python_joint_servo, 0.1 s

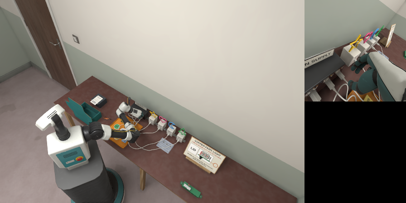R joints -10 50 99 9 -106 134, 289 -608 112, 14 -23 -96, -60 -80 10, 26, tips 15 26 125, 24 67 126, 6 67 125, -10 41 66, -21 39 60. Torso joints 412. Base. Camera -749 -214 1617, 58 -30 -76, -41 -91 4
arm.servo_j([-0.175, 0.878, 1.731, 0.150, -1.846, 2.338])
arm.gripper.move(0.026)
arm.move_thumb(0.015, 0.026, 0.125)
arm.move_index(0.024, 0.067, 0.126)
arm.move_middle(0.006, 0.067, 0.125)
arm.move_ring(-0.010, 0.041, 0.066)
arm.move_little(-0.021, 0.039, 0.060)
torso.move(0.412)
base.move(0.000, 0.000, 0.000)

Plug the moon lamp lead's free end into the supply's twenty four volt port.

arm.servo_j([-0.292, 0.846, 1.865, -0.107, -1.837, 2.233])
arm.move_thumb(0.015, 0.027, 0.124)
arm.move_index(0.024, 0.068, 0.126)
